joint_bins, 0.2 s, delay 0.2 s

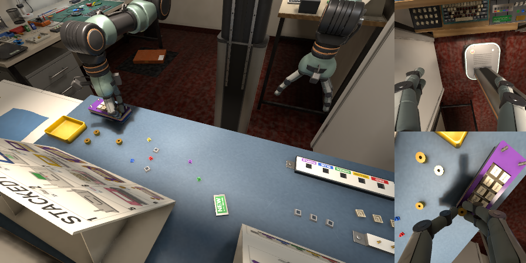R joints 1 7 96 7 -97 147, 423 -275 47, 0 0 -100, -83 -56 0, 8, tips 0 -12 145, 12 12 146, -12 13 146. L joints -46 12 132 9 -85 90, 173 263 62, -1 -1 -100, -13 -99 1, 126, tips 0 75 145, 12 -74 147, -12 -74 147. Torso joints 902. Base. Camera 757 152 471, -61 -27 -75, -37 93 -3

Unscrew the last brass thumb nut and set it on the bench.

127 128 129 128 127 39 0 128 130 128 128 127 128 128 126 127 128 128 128 128 128 128 255 128 128 128 128 128 128 128 128 128 128 128 128 128
